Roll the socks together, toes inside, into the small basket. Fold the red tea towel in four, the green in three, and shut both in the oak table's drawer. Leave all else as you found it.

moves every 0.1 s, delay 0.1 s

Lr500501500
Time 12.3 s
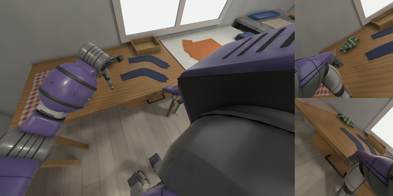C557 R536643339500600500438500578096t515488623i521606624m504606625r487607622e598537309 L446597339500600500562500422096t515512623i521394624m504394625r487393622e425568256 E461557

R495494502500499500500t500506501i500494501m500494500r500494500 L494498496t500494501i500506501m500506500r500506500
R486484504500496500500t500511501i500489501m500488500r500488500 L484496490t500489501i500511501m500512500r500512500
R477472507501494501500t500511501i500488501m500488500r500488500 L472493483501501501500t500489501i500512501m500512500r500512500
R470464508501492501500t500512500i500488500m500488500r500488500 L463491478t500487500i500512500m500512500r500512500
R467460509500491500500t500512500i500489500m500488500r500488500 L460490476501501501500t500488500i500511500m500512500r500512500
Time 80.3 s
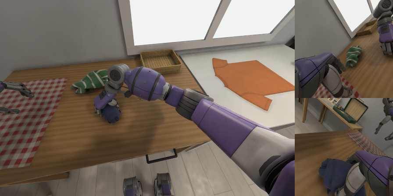C554 R452612309500600500411500455051t515508624i521574625m504574625r488572622e539572293 L382578301505598517474518405050t515486624i521421625m504420626r487420622e377512201 E494554

Rt500511500i500496500
Rt500511500
Rt501513498i500491498m500495499r500494500
Rt502526493i499484496m500490497r500492500
Rt503527491i499482495m500488497r500492500
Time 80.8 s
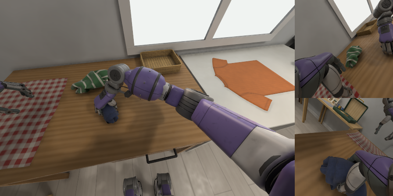C554 R452612309500600500411500455030t515523625i521568625m504568625r488568622e539572293 L382578301505598517474518405050t515486624i521421625m504420626r487420622e377512201 E494554

Rt501515495i500489497m500492498r500494500
Rt500504499i500494499m500496500r500495500
R500499500t500501500i500496500r500496500
R501499499t500499500i500497500m500497500r500496500
Rt500499501i500498500r500496500
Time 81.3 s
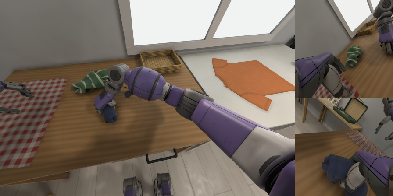C554 R452612309500600500411500455012t516533622i521559624m504560624r488558622e539572293 L382578301505598517474518405050t515486624i521421625m504420626r487420622e377512201 E494554

R500500500t500499501m500498500
Rt500499501i500499500
R500500500
Rr500499500
Ri500499500m500499500
Rt499500500
Rr500499499
hold
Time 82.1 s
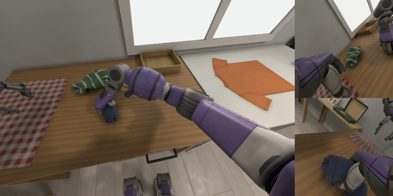C554 R452612309500600500411500455017t515527624i521558625m504559625r488553621e539572293 L382578301505598517474518405050t515486624i521421625m504420626r487420622e377512201 E494554

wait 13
R499500501
hold
hold
hold
R500493500
R500485500
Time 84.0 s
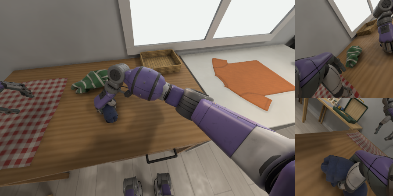C554 R452612309500600500411500455017t515527624i521558625m504559625r488553621e538572293 L382578301505598517474518405050t515486624i521421625m504420626r487420622e377512201 E494554

R500479500
R500475500
R500473500
R500472500
R500478500
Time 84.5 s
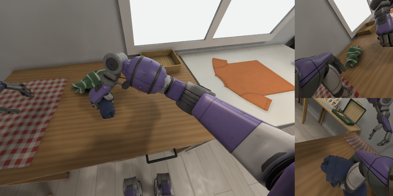C554 R452599309500600500411500455017t515527624i521558625m504559625r488553621e538568296 L382578301505598517474518405050t515486624i521421625m504420626r487420622e377512201 E494554

R500483500
hold
R500498500
R500500500
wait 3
R508498512500506501500
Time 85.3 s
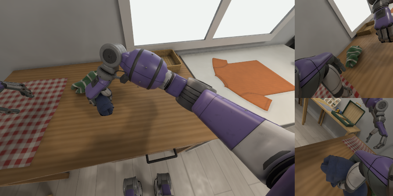C554 R452593309500600500411500455017t515527624i521558625m504559625r488553621e538565298 L382578301505598517474518405050t515486624i521421625m504420626r487420622e377512201 E494554

R517497525501513502500
R525496535502518504500e531500502
R530495542503522505500
R531495545503524505500
R531495546503525505500
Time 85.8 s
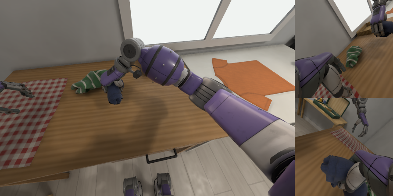C554 R463591326494600504401495484017t515527624i521558625m504559625r488553621e550565298 L382578301505598517474518405050t515486624i521421625m504420626r487420622e377512201 E494554

R531495544503524505500
R531495544503524505500
R531495545503525505500
R531495545503524505500
R531494545503524505500
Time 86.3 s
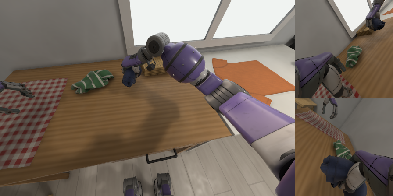C554 R480588350489598513405485528017t515527624i521558625m504559625r488553621e563566296 L382578301505598517474518405050t515486624i521421625m504420626r487420622e377512201 E494554

R531494546503525504500
R531495545503525504500
R531495545503525505500
R530495544503524505500
R529494545503524505500
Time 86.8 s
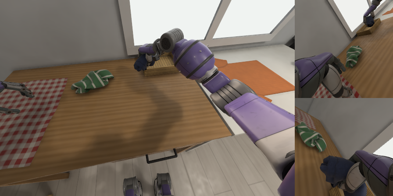C554 R498586375488597523430475567017t515527624i521558625m504559625r488553621e568565295 L382578301505598517474518405050t515486624i521421625m504420626r487420622e377512201 E494554

R529494546504524504500
R529495545504524504500
R530495545503525505500
R529496544503525505500
R527504540503523504500
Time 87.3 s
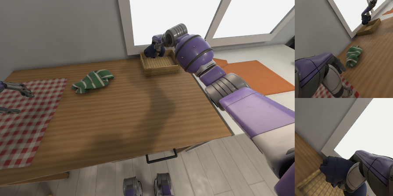C554 R515583400492594533468467589017t515527624i521558625m504559625r488553621e562562298 L382578301505598517474518405050t515486624i521421625m504420626r487420622e377512201 E494554

R523514533503520503500
R513525517502512501500
R505534502501505500500
R501537494e501515493
R500536493
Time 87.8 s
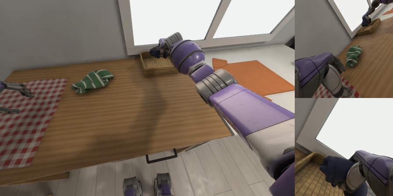C554 R524594410497593537492463593017t514527624i521558625m504559625r488553621e554560300 L382578301505598517474518405050t515486624i521421625m504420626r487420622e378512201 E494554

R500528494
R500522494
R500513496
R500509497
R500505499
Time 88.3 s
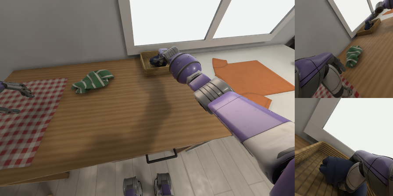C554 R524606407497593537492463593017t514527624i521558625m504559625r488553621e554566297 L382578301505598517474518405050t515486624i521421625m504420626r487420622e377512201 E494554

hold
hold
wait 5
R500499500t501499501i500502501m500501501r499502501
R500498500t500491501i501513502m500512502r499515502
R500498500t500482500i500524501m500522501r499527502
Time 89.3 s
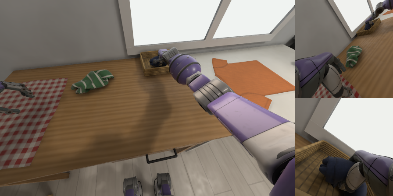C554 R524607407497593537492463593019t515526625i521560625m504559625r487554622e554567297 L382578301505598517474518405050t515486624i521421625m504420626r487420622e377512201 E494554

R500498500t500480500i500526500m500526500r501529500
R500498500i500519499r501520499
R500498500i500510499m500511499r501511498
R500498500r500507499
R500498500
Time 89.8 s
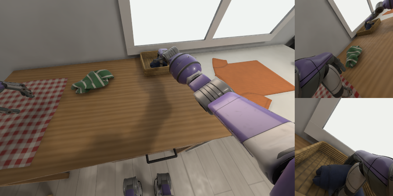C554 R524606407497593537492463593068t515505625i521589626m503588626r488587622e554566297 L382578301505598517474518405050t515486624i521421625m504420626r487420622e377512201 E494554

R500498500
R500498500
R500498500t500501500i500499500m501499500r500495500
R500498500t501506500i500496500m501498500r500494500
R500498500t501509500i500495500m500497500
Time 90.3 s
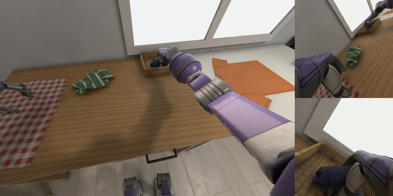C554 R524605407497593537492463593069t515505625i521589626m504589626r488588622e554566297 L382578301505598517474518405050t515486624i521421625m504420626r487420622e377512201 E494554

R500498500i500495500m500497500r500497500
Rm500496500r500496500
Ri500497500m500496500r500495500
Rm500496500r500494500
Ri500498500m500497500
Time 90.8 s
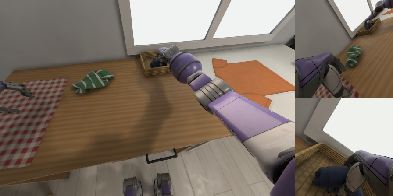C554 R524604407497593537492463593055t516513625i521583626m504583626r488581622e555566297 L382578301505598517474518405050t515486624i521421625m504420626r487420622e377512201 E494554

Rt499500500m500497500r500497500
Ri500498500r500497500
hold
Rm500498500r500498500
Rr500498500
R500498500m500500499r499500500
R500495500t500496500i500504500m500505500r500506500
R501491500t500491500i500509500m500510500r500514500
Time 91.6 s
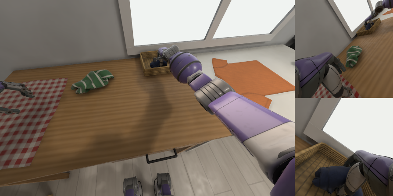C554 R524604407497593537492463593052t515513625i521580626m504579625r487575622e555566297 L382578301505598517474518405050t515486624i521421625m504420626r487420622e377512201 E494554

R501488499t500490499i500511500m500511500r500515500
R501481496r500511500
R501470491
R500463486500499500500
R498464481500498500500e520498497
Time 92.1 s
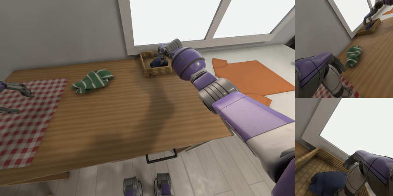C554 R524595405497593537492463592073t515503624i521591626m504591625r487591622e559566297 L382578301505598517474518405050t515486624i521421625m504420626r487420622e377512201 E494554

R493468474499495500500
R487476464497491499500
R481483456495487498500
R478489453495485498500
R477492452495485499500
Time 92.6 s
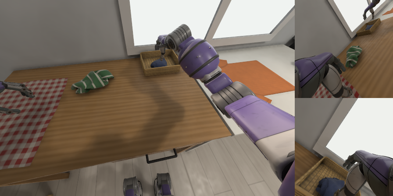C554 R518579389494594534479466592074t515503624i521591626m504591625r487591622e570567293 L382578301505598517474518405050t515486624i521421625m504420626r487420622e377512201 E494554

R476493451494485499500
R477493452494485498500e510499497
R476493452494485498500e508497499
R479493457495486498500
R483494465496488499500
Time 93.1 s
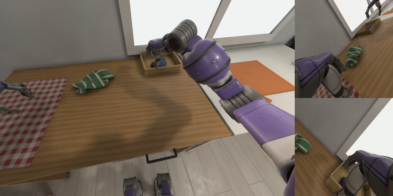C554 R506575362489597523454475585074t515503624i521591626m504591625r487591622e576568290 L382578301505598517474518405050t515486624i521421625m504420626r487420622e377512201 E494554

R488497477497492500500
R494499490
hold
R500500500499500500500
R500500500
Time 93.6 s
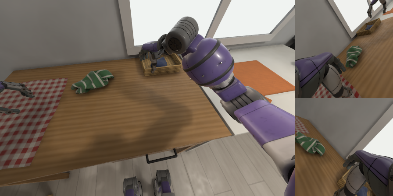C554 R500573352488598518444478580074t515503624i521591626m504591625r487591622e576568290 L382578301505598517474518405050t515486624i521421625m504420626r487420622e377512201 E494554

hold
B500501500
B500505501
B499511503
B499517505
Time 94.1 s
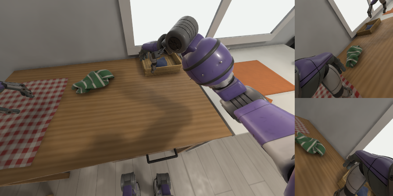C554 R500573352488598517444479580074t515503624i521591626m504591625r487591622e576568290 L382578301505598517474517405050t515486624i521421625m504420626r487420622e377512201 E494554

L498501499500500500500 B499523506
B499528507
B499531508
B499533509
B498534510
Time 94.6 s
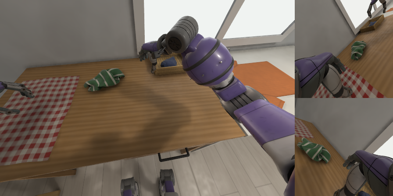C554 R500573352488598517444479580074t515503624i521591626m504591625r487591622e578568290 L382578301504598517474517405050t515486624i521421625m504420626r487420622e379512201 E494554

B498535510
B499534509
B499533508
L500500501 B499530508
B499526507
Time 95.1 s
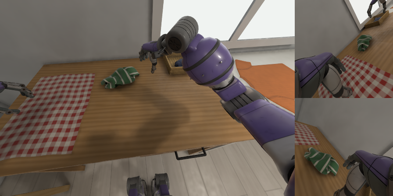C554 R500573352488598517444479580074t515503624i521591626m504591625r487591622e578568290 L382578301505598517474517405050t515486624i521421625m504420626r487420622e379512201 E494554

B499521506
B499515504
B499510503
hold
hold
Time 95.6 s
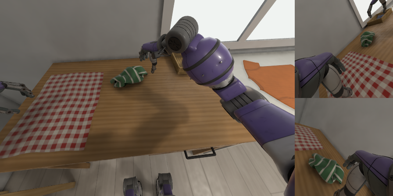C554 R500573352488598517444479580074t515503624i521591626m504591625r487591622e576568290 L382578301505598517474517405050t515486624i521421625m504420626r487420622e378512201 E494554

hold
hold
hold
hold
hold
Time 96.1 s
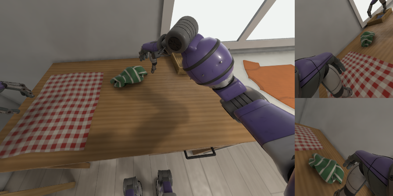C554 R500573352488598517444479580074t515503624i521591626m504591625r487591622e576568290 L382578301505598517474517405050t515486624i521421625m504420626r487420622e378512201 E494554

hold
R499504505499498499500t500507500i500495500m500495500r500495500 L511502508499496500500t500502500i500498500m500498500r500498500
R497508509499497499500i500490500r500490500 L522505517498491500500
R497511512499496499500t500507500m500495500r500495500 L528506522498490499500
R497511512498495498500t500505500i500496500m500495500r500496500 L530506522498490499500
R496511511498495498500i500498500m500495500r500498500 L530506522498489499500
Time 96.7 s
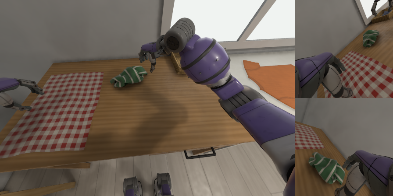C554 R500576355489598515441481578061t515509624i521583626m504586625r487584622e574568291 L390580307503599515484515402054t515487624i521419625m504419625r487418622e377508208 E494554

R496512513498495498500t500506500i500497500m500499500 L533507527498486499500
R496514516498494498500t500501500i500499500m500499500 L536507531498484500500
R495516518498494498500m500499500 L540507534498483500500e504595548
R495516518498494497500 L541507534498483500500e518587558
R495515517498493497500 L542507534498483500500e530567565
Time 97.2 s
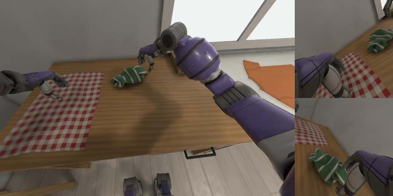C554 R498584363491599510432487572054t515513624i521581626m504583625r487582622e570566294 L409584321501599510510510401054t515488624i521419625m504418625r487418622e375540225 E494554

R495516517498493498500 L544508535497483500500
R495517518498493498500 L545509536497483500500
R495517517498493497500 L545509535497483500500
R495516516498494497500 L545509534497483500500
R496515515498495498500 L544509534497484500500
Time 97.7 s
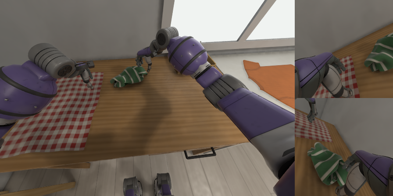C554 R495592372496600504422494563054t515512624i521581626m504582625r487582622e560562298 L432588339500600505541505409054t515488624i521419625m504418625r487418622e396566260 E494554

R496516515498495498500 L541511532497485500500
R496518515498495498500 L536513528497487500500e545499533
R496522511499496498500 L526517519498490499500e532500520
R498524508500497498500 L513521510500495500500e517504506
R499523504500498499500 L504521504501498500500
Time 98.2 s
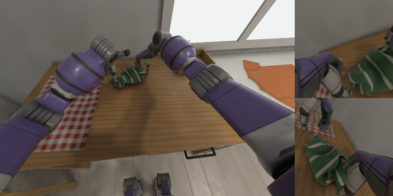C554 R493602379499600500417499555054t515512624i521581626m504582625r487582622e547556302 L452595354500600499563499423054t515488624i521419625m504418625r487418622e421568280 E494554

R500519502 L502519501
R501515500 L500514500
R500509500 L500509499
hold
R500502500 L500501500
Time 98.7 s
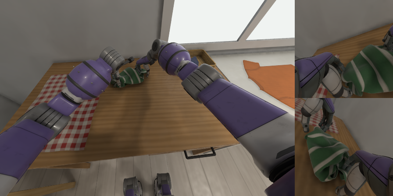C554 R493611381500600500416500554054t515512624i521581626m504582625r487582622e542556302 L453603355500600500565500424054t515488624i521419625m504418625r487418622e423572278 E494554

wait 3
Rt500501500i500499499m500499500r500499500 Lt500498500i500501500m500501500r500501500
Rt500505500i500495500m500495500r500495500 Lt500494500i500505500m500505500r500505500
hold
Rt500505500m500495500r500495500 Lt500495500i500505500m500505500r500505500
Rt500504500i500495500m500495500r500494500 Lt500496500i500505500m500505500r500505500
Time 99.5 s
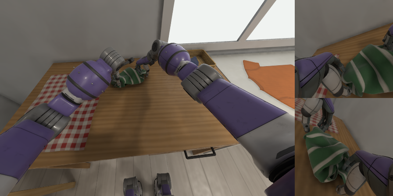C554 R493612381500600501416499554046t515516624i521577625m504578625r487578622e541556302 L453604355500600500565500424045t515483624i521423625m504423625r487422622e423572278 E494554

Rt500503500i500495500m500495500r500494500 Lt500496500i500505500m500505500r500505500
Rt500503500i500495500m500496500r500494499 Lt500496500i500505500m500505500r500505500
Rt500503500i500495500m500496500r500494499 Lt500496500i500504500m500505500r500505500
Rt500503500i500494500m500496500r500494500 Lt500496500i500504500m500505500r500505500
Rt500504500i500494500m500496500 Lt500496500i500504500m500506500r500505500
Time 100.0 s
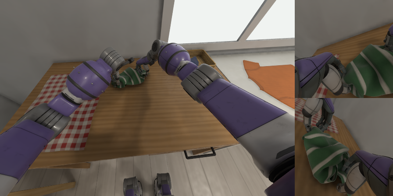C554 R493612381500600501416499554036t515521624i521572626m504571625r487569621e541556302 L453604355500600500565500424032t515477625i521430625m504430626r488430622e423572278 E494554

Ri500494499m500496500r500496500 Lt500495500i500504500m500506500r500505500
Rt500504500i500494499m500496500r500495500 Lt500495500i500505500m500506500r500505500
Rt500504500i500494499m500496500r500494500 Lt500495500i500505500m500506500r500505500
Rt500504500i500496500m500496500r500495500 Lt499495500i500505500m500506500r500505500
Rt500504500i500496500m500496500r500494500 Lt499495500i500505500m500506500r500505500
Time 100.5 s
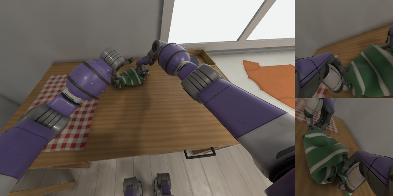C554 R493612381500600500416500554024t515526624i521565625m504565625r487561622e541556302 L453604355500600500565500424018t516471625i521437625m504439626r488437622e423572278 E494554

Rt500504500i500496500m500496500r500494500 Lt500495500i500505500m500506500r500506500
Rt500504500i500496500m500496500r500495500 Lt500495500i500505500m500506500r500506500
Rt500504500i500495500m500496500r500494500 Lt500494500i500505500m500506500r500506500
Rt500505500i500495500m500496500r500494500 Lt500494500i500505500m500506500r500506500
Rt500505500i500495500m500496501r500494500 Lt500494500i500506500m500507499r500506500
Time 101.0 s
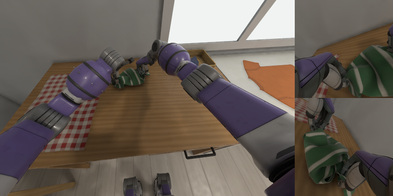C554 R493612381500600500416500554015t515530624i521560626m504559625r487554622e541556302 L453604355500600500565500424003t515464625i521444626m504448626r487446622e423572278 E494554

Rt500506500i500494500m500496501r500494499 Lt500494499i500506499r500506500
Rt500507499i500493499m500495500 Lt500492499i500507499
Rt500508499i500492499m500494499 Lt500496499i500508498
Rt500503499i500492499m500494499 Lt501485495i500508497m501506497
Ri500493499m500495500 Lt502471488i498516493m502510495
